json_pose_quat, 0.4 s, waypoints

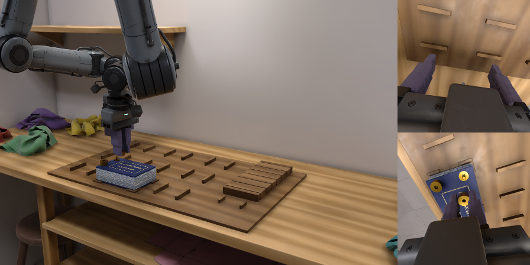R 166 84 94, 1 6 -100, 94 34 3, 19. L 243 311 91, 0 0 -100, -89 -45 0, 94. Base. Camera -214 -990 452, 49 83 -27, 86 -51 0
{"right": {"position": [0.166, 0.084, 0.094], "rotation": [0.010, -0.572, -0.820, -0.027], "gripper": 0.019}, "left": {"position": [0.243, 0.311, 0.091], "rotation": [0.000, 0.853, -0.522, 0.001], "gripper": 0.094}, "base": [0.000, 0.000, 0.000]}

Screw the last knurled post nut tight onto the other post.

{"right": {"position": [0.157, 0.124, 0.093], "rotation": [0.001, -0.521, -0.854, -0.002], "gripper": 0.014}, "left": {"rotation": [0.003, 0.851, -0.525, 0.001]}}
